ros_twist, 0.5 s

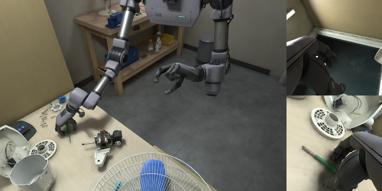R 610 -384 16, -3 -3 -100, 74 -67 0, 40, tips 15 19 124, 23 74 125, 5 74 125, -11 41 65, -27 38 58. L 497 96 360, 82 -44 -37, 7 72 -69, 45, tips 15 -17 124, 23 -77 125, 5 -77 125, -11 -40 66, -27 -38 60. Base. Camera 1041 263 797, -69 -32 -65, -38 92 -4

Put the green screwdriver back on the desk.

right_twist: {linear: {x: 0.000, y: 0.000, z: 0.026}, angular: {x: 0.00, y: 0.00, z: 0.00}}
right_gripper: {position: 0.041}
right_thumb: {thumb_x: 0.000, thumb_y: 0.000, thumb_z: 0.000}
right_index: {index_x: 0.000, index_y: 0.000, index_z: 0.000}
right_middle: {middle_x: 0.000, middle_y: 0.000, middle_z: 0.000}
right_ring: {ring_x: 0.000, ring_y: 0.000, ring_z: 0.000}
right_little: {little_x: 0.000, little_y: 0.000, little_z: 0.000}
left_twist: {linear: {x: 0.000, y: 0.000, z: 0.000}, angular: {x: 0.00, y: 0.00, z: 0.00}}
left_gripper: {position: 0.045}
left_thumb: {thumb_x: 0.000, thumb_y: 0.000, thumb_z: 0.000}
left_index: {index_x: 0.000, index_y: 0.000, index_z: 0.000}
left_middle: {middle_x: 0.000, middle_y: 0.000, middle_z: 0.000}
left_ring: {ring_x: 0.000, ring_y: 0.000, ring_z: 0.000}
left_little: {little_x: 0.000, little_y: 0.000, little_z: 0.000}
cmd_vel: {linear: {x: 0.000, y: 0.000}, angular: {z: 0.000}}
